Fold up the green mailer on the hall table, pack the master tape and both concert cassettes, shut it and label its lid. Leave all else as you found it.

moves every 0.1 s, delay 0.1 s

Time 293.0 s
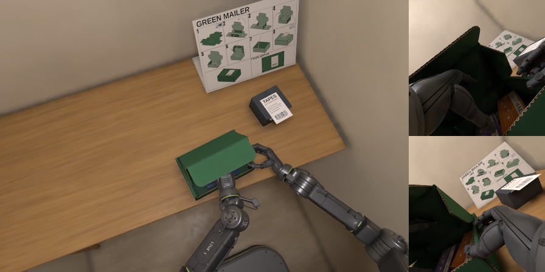C570 R542726311402521506506501600044t513511604i517568605m503567605r490568602l477569592e638710234 L518717302488577563515564424080t513510603i517413605m503411605r489410602l477412586e483707196

L510489467512500502500
L512493466
Rm501499499 L513496465t500496501i500501500m500501500r500501500l500501500e499509479
L518492460503504500500t500492502i500505501m500505500r500505500l500503502e494506477
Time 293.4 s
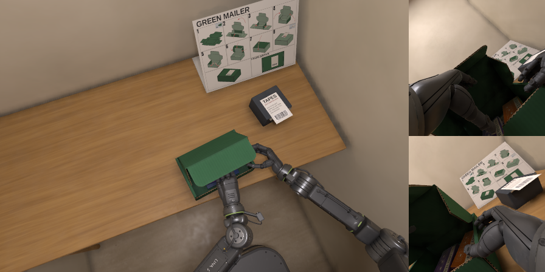C570 R542726310402521506506501600044t513511605i517568605m503568605r490568602l477569592e638710234 L522713291486568572513573433080t513510603i517413605m503411605r489411602l477413586e482712186

L524485454505510501500t500492501i500504500e488503475
R500498499 L526470456505514501500i500501499m500504500r500505500e482497481
R499496499 L521453466504516501500i500498499m500505500r500504500l500503501e477489495
R500494502501501500500 L512440483502515500500l500503502e474480513
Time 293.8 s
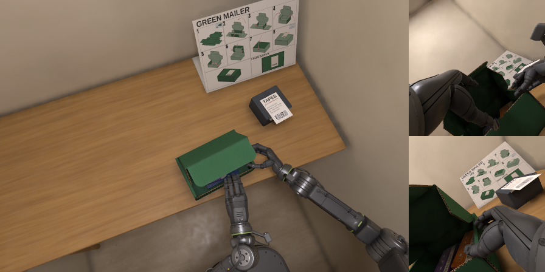C570 R542726310402521505506501600044t512511605i517568605m504567605r490568602l477569592e638710234 L528707279493565575506576435071t513502605i517421607m504416605r489416602l477415588e479713180

R502495506501503500500 L504433498500514499500t500499500i500494498m500499500r500502500e473471528
R503497507m500500501 L496434516497512497500t500492501i500497499m500501500e475463540
R503501504t501500500 L490439530494510496500t500501500i501495498l500499500
R502503502t503500500 L484449544491509495500i501497499l500501500
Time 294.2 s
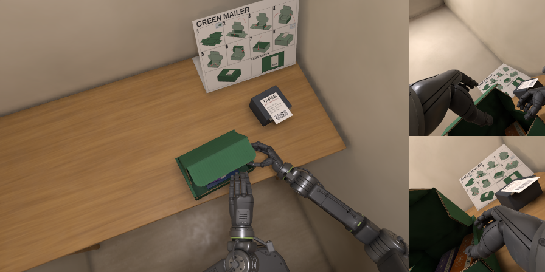C570 R543725312402521508508500600044t509510604i517568605m504567605r490568602l477569592e637710234 L530687279504566575498575434066t513498605i517421607m504418605r489419602l477418589e471705187

R501504500 L481461555488509494500l500501500
R500503499t502501500 L479475560485507496500
R500502499 L479489560482506501500i500497498
L481501553482503508500i500497498e501453538
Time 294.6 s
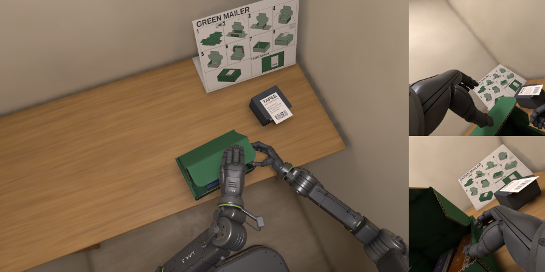C570 R543726313403521508508500600045t515510604i517568605m504567606r490568602l477569592e637710234 L524677298514577563494564423069t513502605i518421607m504419605r489419602l477421590e466687204

Rt498502500 L484510544484501514500t500495501i500494499m500501500e505458533
L489511530488500514500t500486501i500499500m500504500
Rt497502500 L493508516t500478500i500504501m500506500
Rt496502500 Lt501481499i500508501
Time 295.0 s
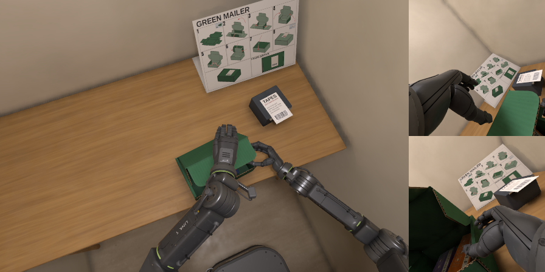C570 R543726313403521508508500600045t515510604i517568605m504567606r490568602l477569592e637710234 L520679309505586551486551415061t513494606i518418607m504422605r489419602l477422590e467678212

Lt500512499i500498498m500496500
Rt495502500
Li500495498
hold
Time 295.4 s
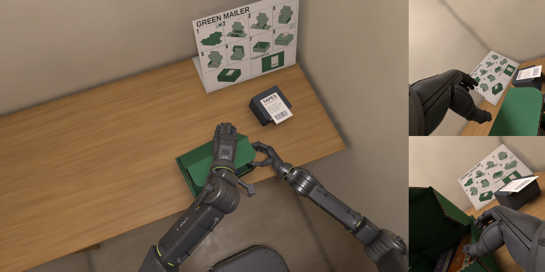C570 R543726312403521508508500600044t514511605i517568605m504567606r490568602l477569592e637710234 L519680310503587550485549414065t513498605i518419605m504420605r489419602l477421590e468676213

hold
Rt495502500 L506505503500499500500
Rt495502499 L511509506500498500500
L516513509499497500500
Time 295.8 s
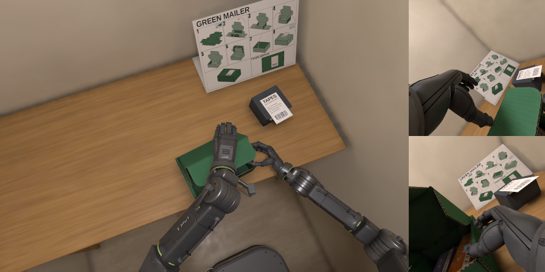C570 R543726312403521508508500600044t513511605i517568605m504567606r490568602l477569592e637710234 L521681311503587549486549414070t513501605i518419605m504419605r489419602l477421590e469676214

Rt495502499 L517514508499497500500
L514514504500498500500
L510514499502499500500
Rt494501500 L506512494503499501500
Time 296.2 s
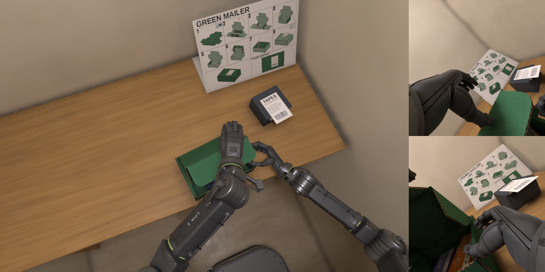C570 R543726313403521508508500600044t513511604i517568605m504567606r490568602l477569592e637710234 L525686313501587549488549414070t512502605i518419605m504419605r489419602l477421590e474679216

L505512491503500501500
L505511490503500501500
L505511489503500501500
L505511489503500501500
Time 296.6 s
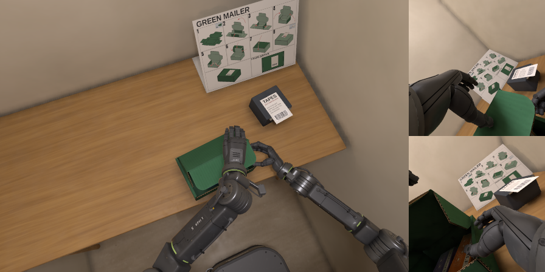C570 R543726312403521508508500600044t513511605i517568605m504567606r490568602l477569592e637710234 L526689311500586552488551415071t512502604i518419605m504419605r489419602l477421590e474682214

L505511490503500501500
L503508492
hold
L500502498501500500500
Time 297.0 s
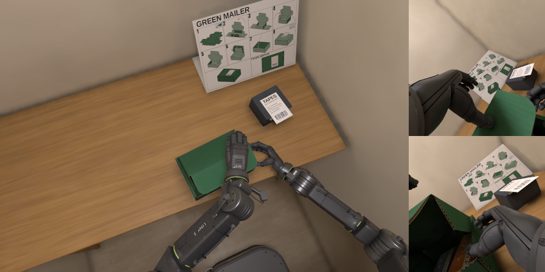C570 R543726312403521508508500600044t513511605i517568605m504567606r490568602l477569592e637710234 L528692308499584554487553416070t512502605i518419605m504419605r489419602l477421590e474686212

Lt501500500
hold
Rt494501499
L501501499500499500500
L503507495499495499500
L506514490497491499500
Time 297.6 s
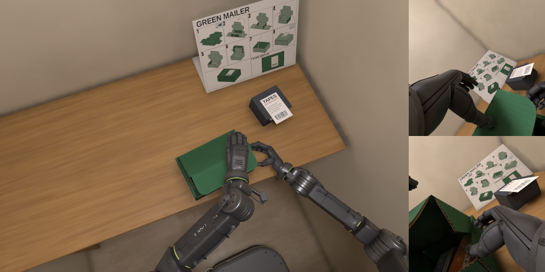C570 R543726312403521508508500600044t513511604i517568605m504567606r490568602l477569592e637710234 L528692307499584554488553416070t512502604i518419605m504419605r489419602l477421590e474686212

L509520485498490499500
L510522482500493500500e508517493
L510524482503496501500e505518489
L508525484505498502500t501500500e502518487
